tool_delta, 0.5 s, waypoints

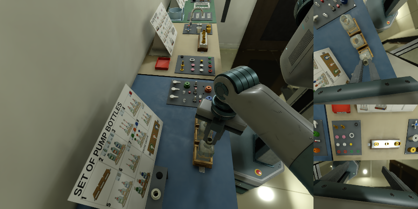R 412 385 1045, 0 100 0, 36 0 93, 128. L 158 490 239, 0 100 0, 86 0 -51, 20. Base. Camera 662, -5 77 64, 100 7 0

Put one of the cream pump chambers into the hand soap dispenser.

R500500500 L500500516500500500480 B500500500
